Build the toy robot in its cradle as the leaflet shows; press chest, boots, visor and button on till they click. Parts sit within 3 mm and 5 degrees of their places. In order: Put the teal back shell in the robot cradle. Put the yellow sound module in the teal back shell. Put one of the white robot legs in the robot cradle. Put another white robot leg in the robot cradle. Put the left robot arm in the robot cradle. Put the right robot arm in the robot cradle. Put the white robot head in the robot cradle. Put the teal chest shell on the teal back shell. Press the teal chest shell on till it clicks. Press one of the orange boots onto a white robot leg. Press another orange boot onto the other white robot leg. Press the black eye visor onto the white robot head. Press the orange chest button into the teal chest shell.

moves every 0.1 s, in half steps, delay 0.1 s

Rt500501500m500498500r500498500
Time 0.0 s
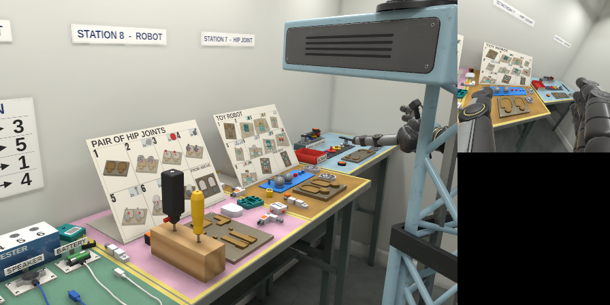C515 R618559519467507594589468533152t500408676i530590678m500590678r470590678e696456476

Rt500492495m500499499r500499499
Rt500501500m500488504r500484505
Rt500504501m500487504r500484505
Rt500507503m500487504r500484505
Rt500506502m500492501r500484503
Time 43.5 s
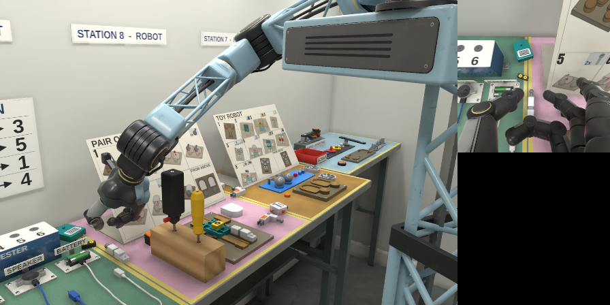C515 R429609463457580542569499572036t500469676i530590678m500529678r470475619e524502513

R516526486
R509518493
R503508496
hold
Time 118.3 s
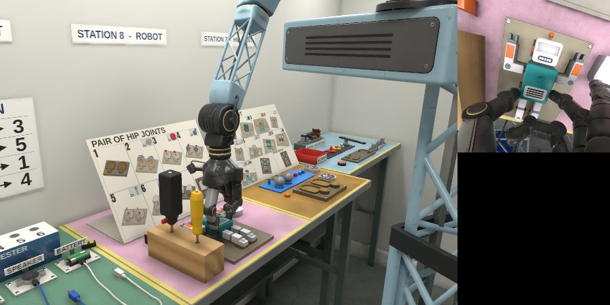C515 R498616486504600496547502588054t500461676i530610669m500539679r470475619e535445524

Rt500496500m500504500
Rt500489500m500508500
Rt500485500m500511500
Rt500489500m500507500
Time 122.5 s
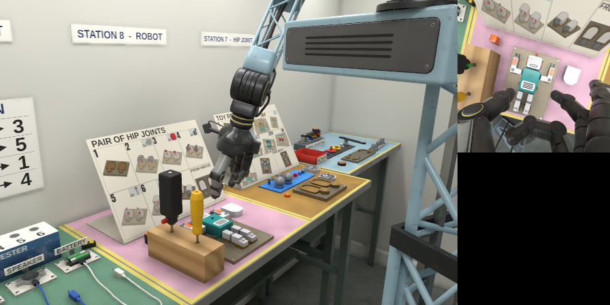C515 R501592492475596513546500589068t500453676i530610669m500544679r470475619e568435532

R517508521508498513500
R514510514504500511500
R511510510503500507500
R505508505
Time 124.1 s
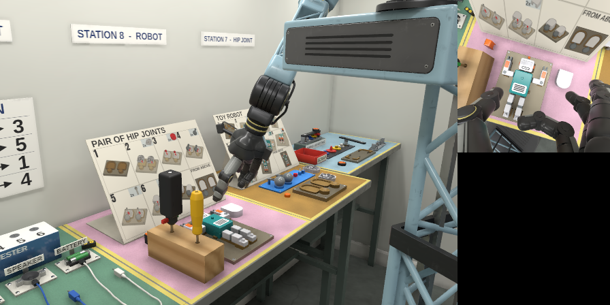C515 R504595496467593518545499589131t500424675i530610669m500579676r470487642e581443536

Rt500491499m500515495r500509509
Rt500492499m500513495r500509508
Rt500492499m500511496r500510508
Rt500493499m500508498r500510508
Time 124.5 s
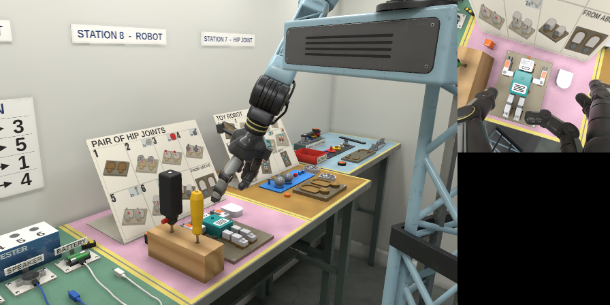C515 R504595496467593518545499589152t500415674i530610669m500596670r470498652e581443536

Rt500493499m500506499r500511508
Rt500493498m500505498r500511507e475482494
Rt500493498m500506498r500512507e451464489
R500500500t500493498m500506498r500512506e438458483
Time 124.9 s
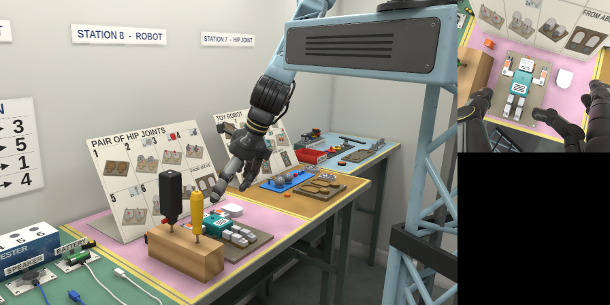C515 R504595496466593518545499589152t500407673i530610669m500604668r470512662e576440535

Rt500493498m500505498r500513506e438462481
Rt500493497m500505498r500513505e436464478
Rt500493497m500505498r500513505e438464479
Rt500493496m500505498r500514504e439468477
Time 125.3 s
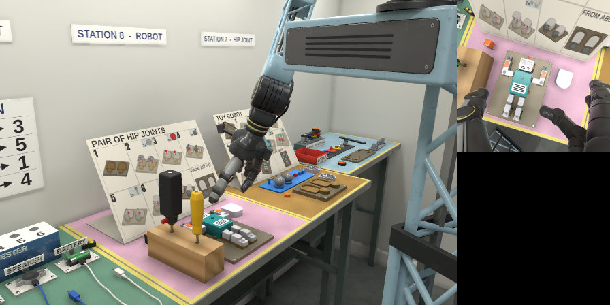C515 R504595496466592518545499589152t500399670i530610669m500611666r470527669e563432531

R500500500500500498500t500494496m500505497r500514503e439470475
Rt500494497m500506497r500514503e439472473
Rt500495497m500506496r500514502e442474471
Rt500495497m500505496r500515501e440476469
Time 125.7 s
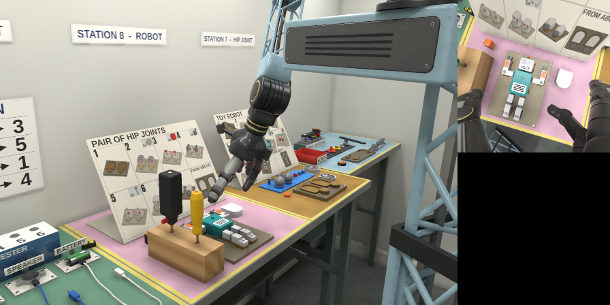C515 R504595496466593518545499589152t500391666i530610669m500618662r470544673e552426526

R502500500t500496497m500506495r500515501e442478469
Rm500504497r500515500e444480469
Rr500515499e446482468
Rm500502499r500515499e446484468
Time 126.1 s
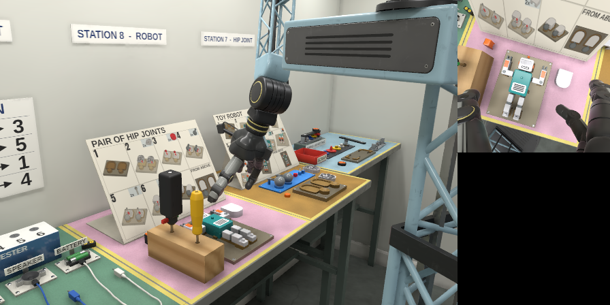C515 R504595496466593518545499589152t500388663i530610669m500623658r470562673e540422520

Rm500503498r500515498e446484466
R500500500r500513498e445486463
Rr500511499e450492466
Rr500508499
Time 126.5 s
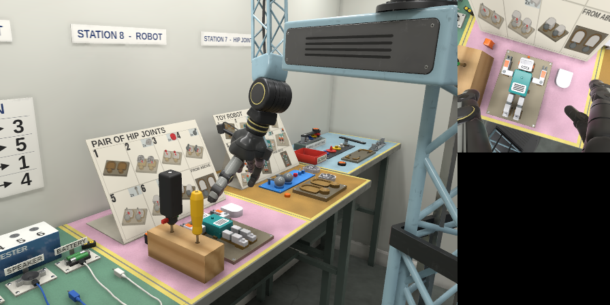C515 R504595496466593518545499589152t500388663i530610669m500626655r470579671e530419513

Rr500506500
Rr500506500
R502500500r500505500
Rr500505500
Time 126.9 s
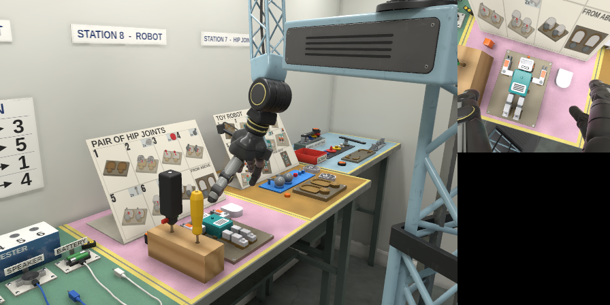C515 R504595496467593518545499589152t500388663i530610669m500626655r470587671e529419513

Rr500506500
R501494508r500506499
R499486518502500502500r500506499
R499484536504496511500r500506499
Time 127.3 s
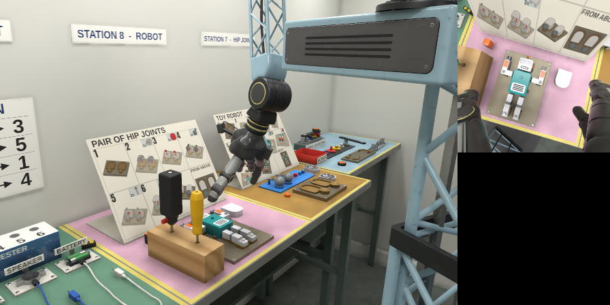C515 R504593497466592518545499589152t500388663i530610669m500626655r470594671e530418513

R501486551508494517500r500506499
R502492565511492524500r500506499
R501496573512490530500r500506498e612538563
R500502579511488534500r500506498e629552568
